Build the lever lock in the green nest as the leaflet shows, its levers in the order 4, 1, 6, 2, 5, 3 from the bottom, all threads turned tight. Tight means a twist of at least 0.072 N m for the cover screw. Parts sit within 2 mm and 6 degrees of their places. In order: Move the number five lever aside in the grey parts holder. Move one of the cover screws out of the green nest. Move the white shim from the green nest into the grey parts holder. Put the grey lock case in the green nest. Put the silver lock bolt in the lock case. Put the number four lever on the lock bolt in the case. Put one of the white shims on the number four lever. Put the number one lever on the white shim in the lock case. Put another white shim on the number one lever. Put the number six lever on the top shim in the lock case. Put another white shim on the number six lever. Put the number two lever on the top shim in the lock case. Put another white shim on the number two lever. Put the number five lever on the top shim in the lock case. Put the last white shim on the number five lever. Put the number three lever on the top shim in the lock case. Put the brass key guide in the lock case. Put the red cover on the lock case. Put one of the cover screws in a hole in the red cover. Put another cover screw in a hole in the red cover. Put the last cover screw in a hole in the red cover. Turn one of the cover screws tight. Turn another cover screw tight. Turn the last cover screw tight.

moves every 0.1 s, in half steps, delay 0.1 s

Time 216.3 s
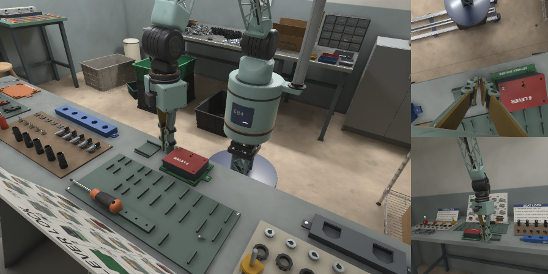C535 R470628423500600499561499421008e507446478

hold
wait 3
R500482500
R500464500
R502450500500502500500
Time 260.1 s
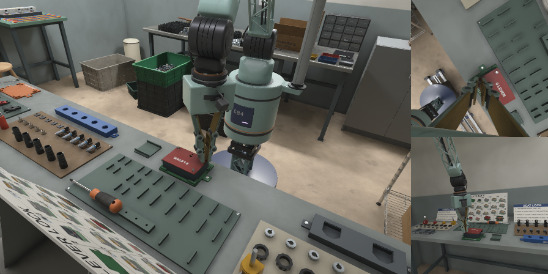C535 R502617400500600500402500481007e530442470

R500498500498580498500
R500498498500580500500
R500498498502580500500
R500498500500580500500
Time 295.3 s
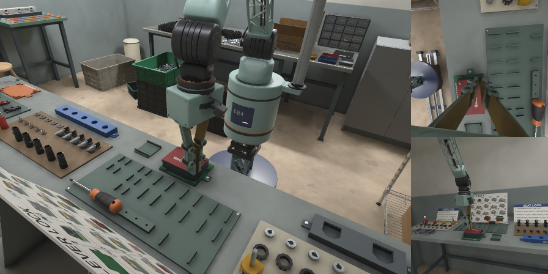C535 R494618387500600500420500439008e525449463

R500500500500582500500
R500500500500582498500
R500500500500584500500
R500500500500584500500
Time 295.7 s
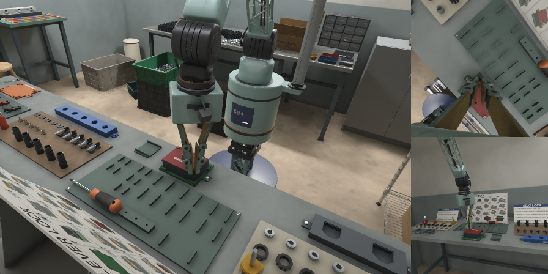C535 R494618387500600500400500497008e525449463

R500500500500582500500
R500500500500582498500
R500500500500582500500
R500500500500582500500
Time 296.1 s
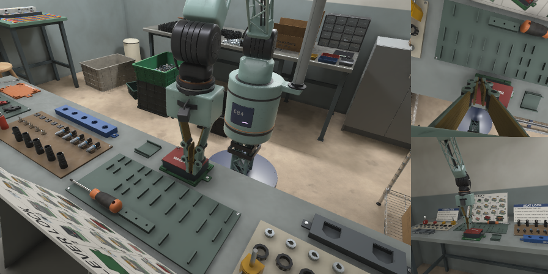C535 R494618387500600500418500557008e525449463

R500500500500582500500
R500500500498582500500
R500500500500582500500
R500500500500582500500
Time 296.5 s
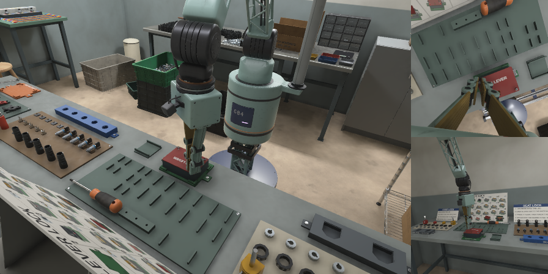C535 R494618387500600500466500594008e525449463

R500500500500584500500
R500500500500584500500
R500500500500582500500
R500500500500582500500
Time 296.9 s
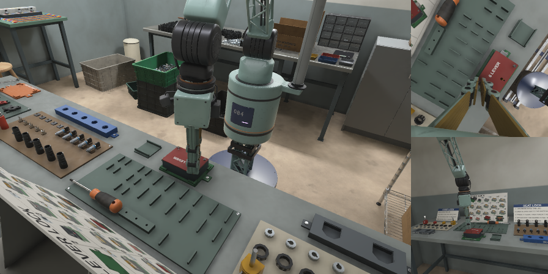C535 R494618387500600500527500596008e525449463

R500500500498582500500
R500498500500582500500
R500498500500582500500
R500498500500582500500
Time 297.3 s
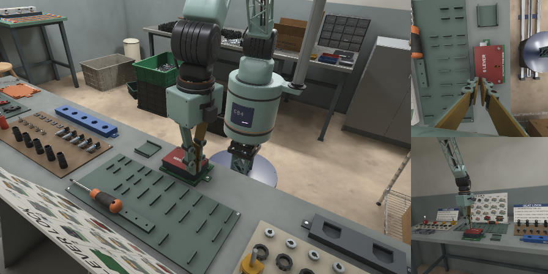C535 R494618387500600500578500562008e525449463

R500498500498582500500
R500498500500582500500
R500498500500584500500
R500498500500574500500
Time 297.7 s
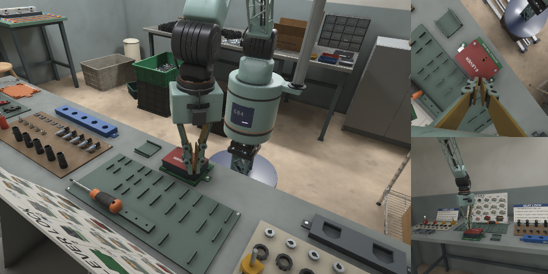C535 R494618387500600500600500505008e525449463

R500498500500542500500
hold
hold
hold
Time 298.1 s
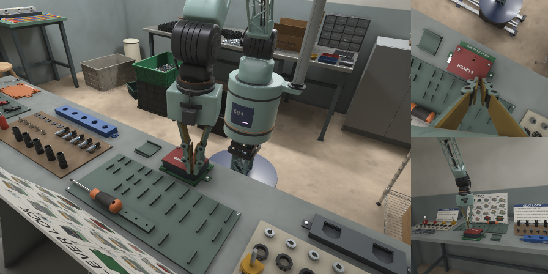C535 R494618387500600500598500479008e525449463

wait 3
R500496500
hold
hold
R500496500500466500510
R500496500500432500506
R500496500500420500500
R500500500500420500500
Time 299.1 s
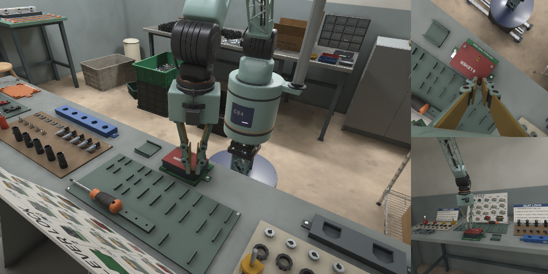C535 R494617387500600500599500511018e525449464

R500500500500420500500
R500500500500420500500
R500500500500420500500
R500500500500420500500
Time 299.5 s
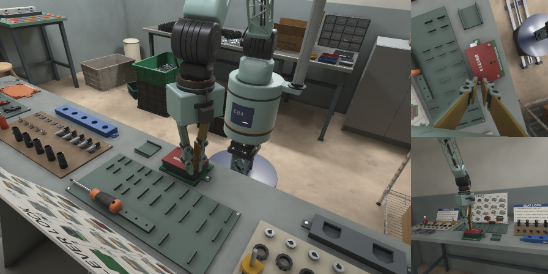C535 R494617386500600500580500560014e525449464

R500498502500420500500
R500500500500420500500
R500500500500420500500
R500500500500420500500
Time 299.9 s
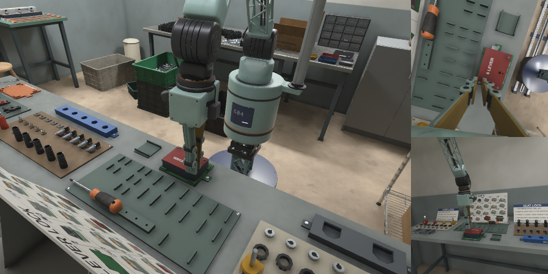C535 R494617387500600500532500595014e525449464

R500500500500420500500
R500500500500420500500
R500500500500420500500
R500500500500420500500
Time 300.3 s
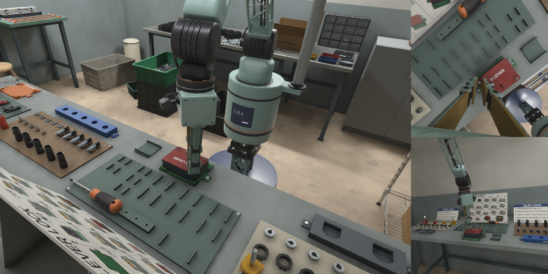C535 R494617387500600500473500596014e525449464

R500500500500420500500
R500500500500420500500
R500500500500420500500
R500502500500420500500
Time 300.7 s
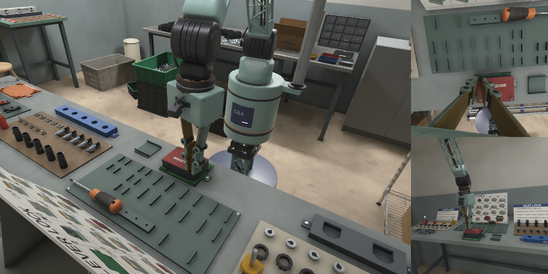C535 R494617387500600500418500557014e525449464

R500500500500420500500
R500498500500420500500
R500500500500420502500
R500500500500420502500
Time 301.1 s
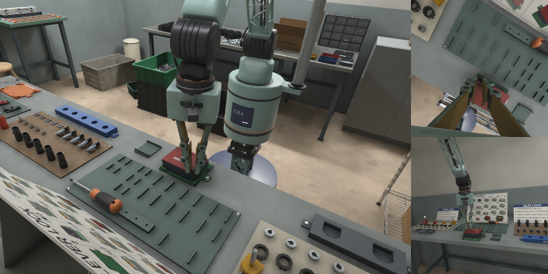C535 R494617387500600500400500500014e525449464

R500500500500420500500
R500500500500420500500
R500500500500420500500
R500500500500420500500
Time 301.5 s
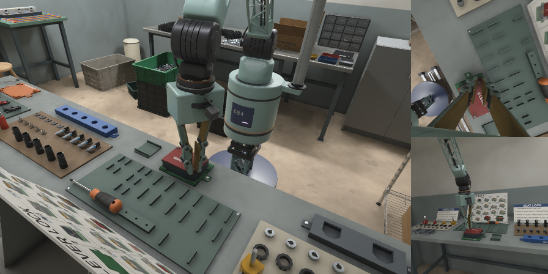C535 R494617387500600500418500443014e525449464

R500500500500420500500
R500500500500420500500
R500500500500420500500
R500500500500420500500
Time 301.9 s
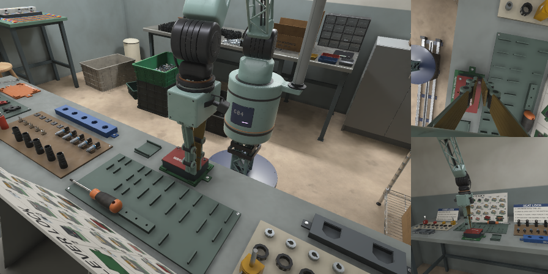C535 R494617387500600500464500407014e525449464

R500500500500420500500
R500500500500420500500
R500500500500420500500
R500500500500420500500
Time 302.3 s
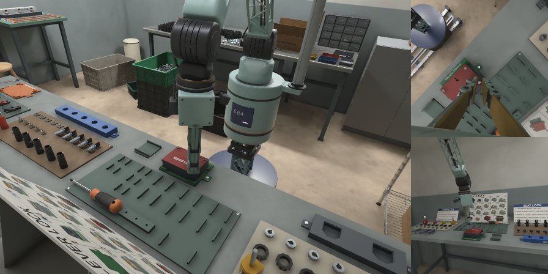C535 R494617387500600500517500401014e525449464

R500500500500420500500
R500502500500420500500
R500502500500424500486
R500502500500474500500
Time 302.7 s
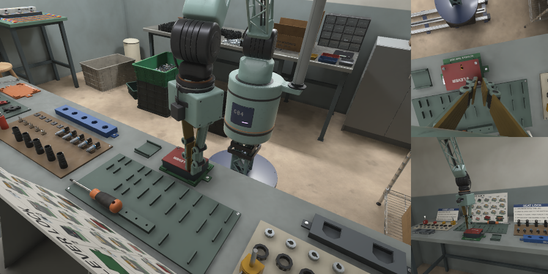C535 R494617387500600500575500434014e525449464

R500502500500538500500
R500500500500574500500
R500500500500582500500
R500500500500582500500
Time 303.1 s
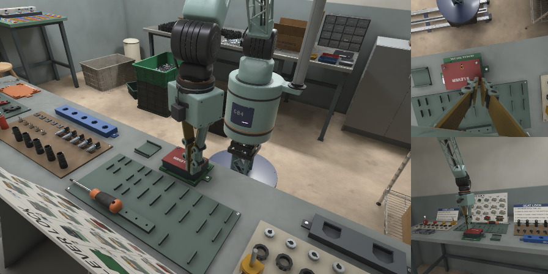C535 R494617387500600500561500420008e525449463

R500500500500582500500
R500500500500580500500
R500500500500580500500
R500500500500580500500
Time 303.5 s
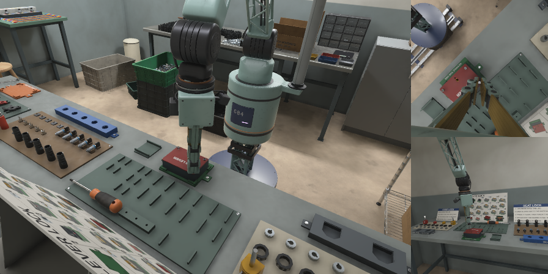C535 R494617387500600500496500400007e525449464

R500500500500580500500
R500500500500580500500
R500500500500580500500
R500500500500580500500
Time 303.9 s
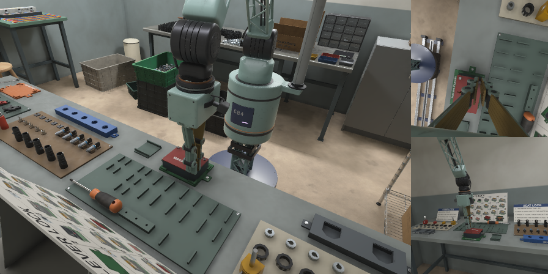C535 R494617387500600500440500420007e525449464

R500500500500578500500
R500500500500578500500
R500500500500580500500
R500500500500580500500
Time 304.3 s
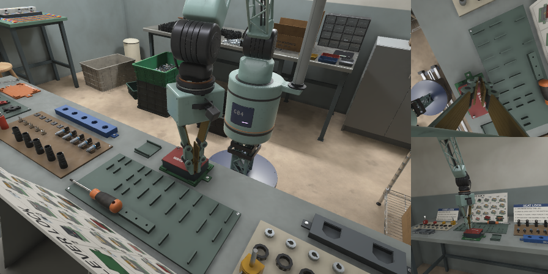C535 R494617387500600500405500468007e525449464

R500500500500580500500
R500500500500580500500
R500500500500582500500
R500500500500580500500
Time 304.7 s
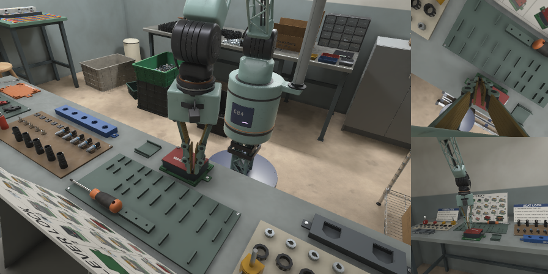C535 R494617387500600500402500520007e525449463

R500500500500580500500
R500500500500580500500
R500500500500580500500
R500500500500580500500
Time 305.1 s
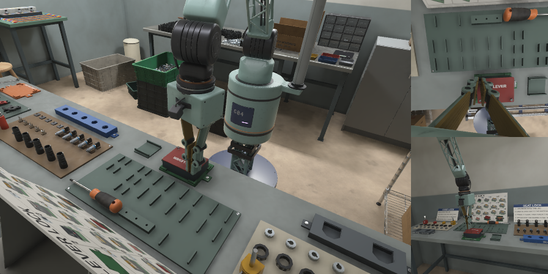C535 R494617387500600500431500573007e525449463

R500500500500580500500
R500500500500580500500
R500500500498580500500
R500500500498580500500
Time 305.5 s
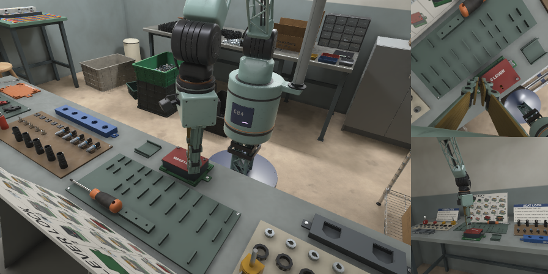C535 R494618387500600500493500600007e525449464

R500498500500580500500
R500498500500580500500
R500498500500580500500
R500498500500580500500
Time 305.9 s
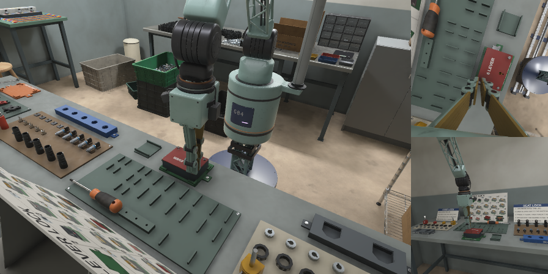C535 R494618387500600500544500590007e525449464

R500498500500580498500
R500498500500580500500
R500498500500580500500
R500498500500580500500
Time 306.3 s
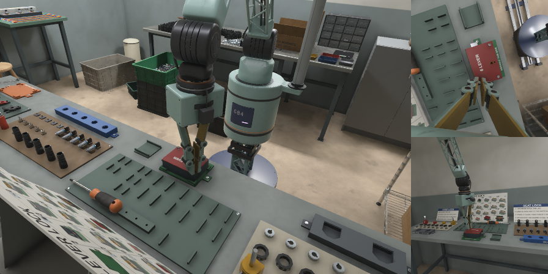C535 R494618387500600500591500542007e525449463

R500498500500580500500
R500498500500578500500
R500498500500558500500
R500498500498526500500
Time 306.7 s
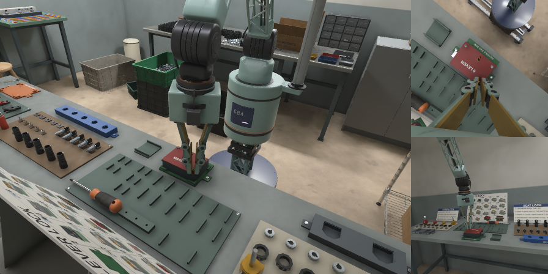C535 R494618387500600500599500485007e525449463

hold
R500498500500500500500
hold
R500498500500500500510
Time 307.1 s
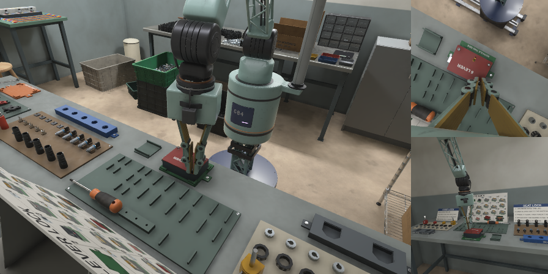C535 R494618387500600500598500479007e525449463

R500498500500478500507
R500498500500446500500
R500498500500426500500
R500500500500420500500
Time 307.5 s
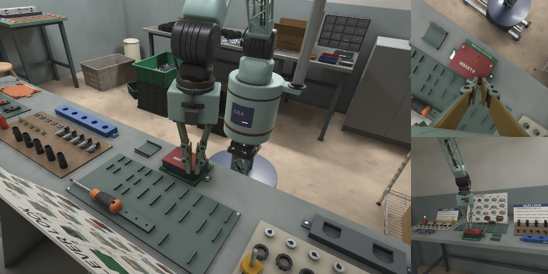C535 R494617387500600500600500505015e525449464

R500502500500420500500
R500502500500420500500
R500500500500420500500
R500500500500420500500
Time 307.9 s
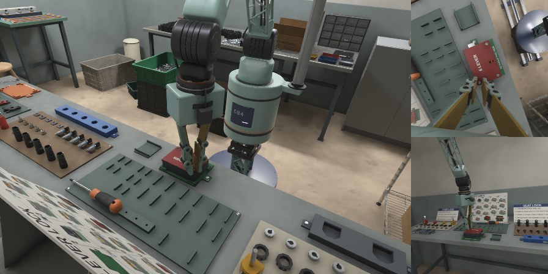C535 R494617387500600500584500555015e525449464

R500500500500420500500
R500500500500420500500
R500500500500420500500
R500500500500420500500
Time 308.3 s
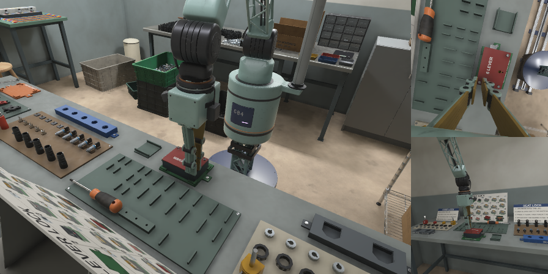C535 R494617386500600500530500595015e525449464

R500500500500420500500
R500500500500420500500
R500500500500422500500
R500500500500422500500
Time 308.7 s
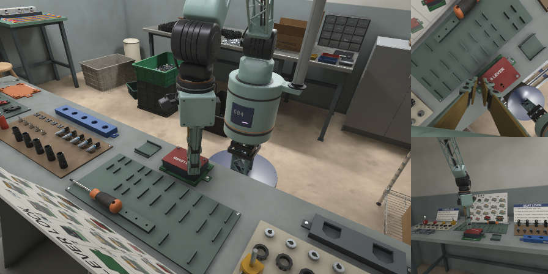C535 R494617386500600500471500596015e525449464

R500500500500420500500
R500500500500420500500
R500500500500420500500
R500500500500420500500
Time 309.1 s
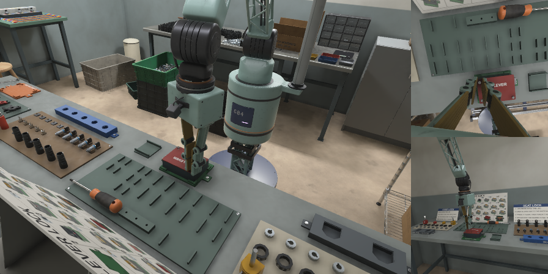C535 R494617386500600500422500562015e525449464

R500500500500420500500
R500500500500422500500
R500500500500422500500
R500500500500420500500
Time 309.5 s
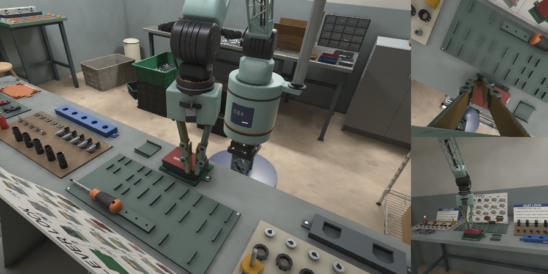C535 R494617386500600500401500514015e525449464

R500500500500420500500
R500500500500420500500
R500500500500420502500
R500500500500420500500
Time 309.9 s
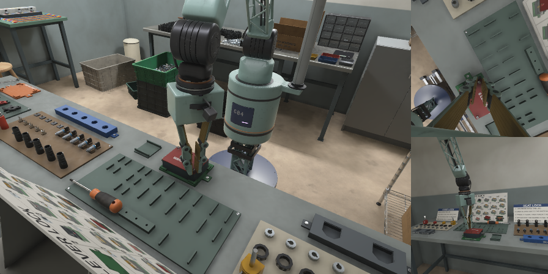C535 R494617386500600500410500456015e525449463

R500500500500420500500
R500500500500420500500
R502500500500420500500
R500500500500420500500
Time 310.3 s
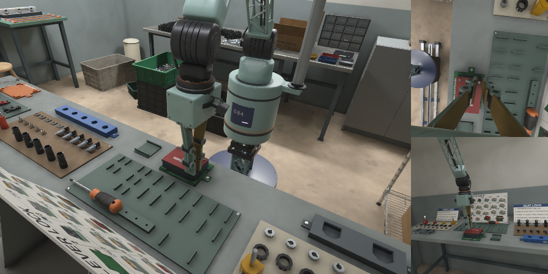C535 R494617387500600500452500412015e525449463

R498500500500420500500
R500500500500420500500
R500500500500420500500
R500500500500420500500
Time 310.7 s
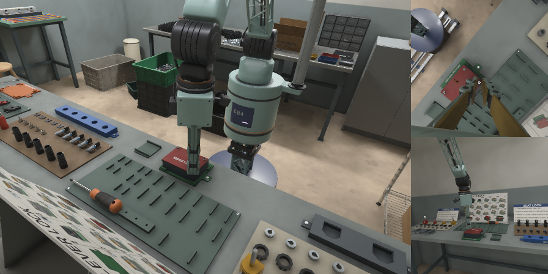C535 R494617386500600500517500402015e525449463

R500500500500420500500
R500500500500420500500
R500502500500420500500
R500502500500450500485
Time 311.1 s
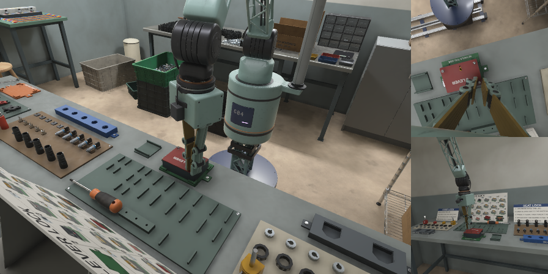C535 R494617386500600500571500429015e525449463

R500502500500514500500
R500500502500564500500
R500500500500580500500
R500500500500582500500
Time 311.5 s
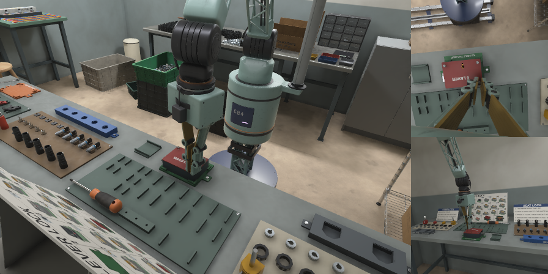C535 R494618387500600500559500419008e525449463

R500500500500582500500
R500500500498580500500
R500500500500580500500
R500500500500580500500
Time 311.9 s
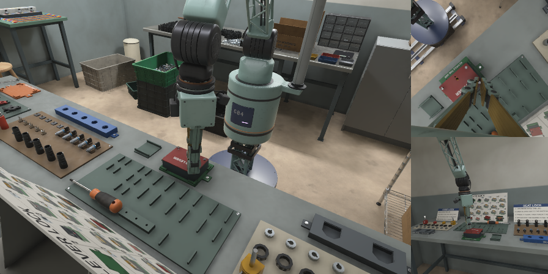C535 R494618387500600500502500400007e525449463

R500500500500580500500
R500500500498580500500
R500500500500580500500
R500500500500580500500
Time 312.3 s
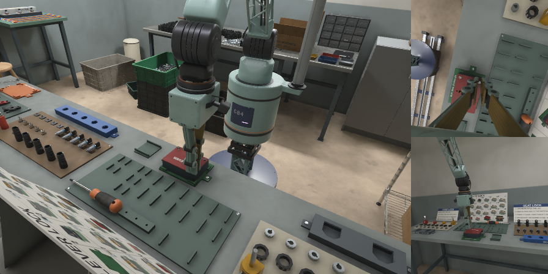C535 R494618387500600500444500417007e525449463

R500500500500580500500
R500500500500580500500
R500500500500580500500
R500500500498580500500
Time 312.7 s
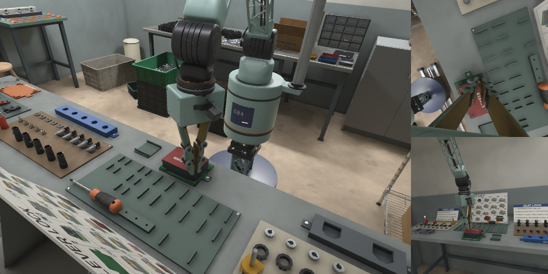C535 R494618387500600500410500457007e525449463

R500500500498580500500
R500500500500580500500
R500500498500580500500
R500500500500580500500
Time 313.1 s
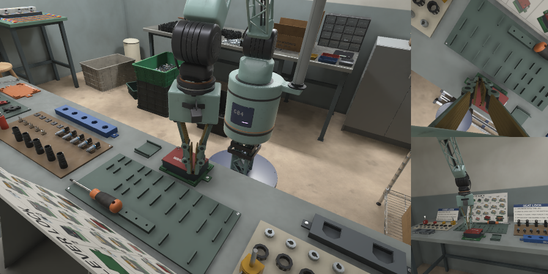C535 R494618387500600500403500523007e525449463

R500500500500580500500
R500500500500580498500
R500500500500580500500
R500500500500580500500
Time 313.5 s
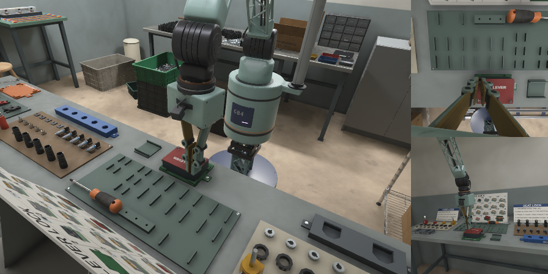C535 R494618387500600500428500569007e525449463

R500500500500580500500
R500500500500580500500
R500500500500580500500
R500498500500578500500
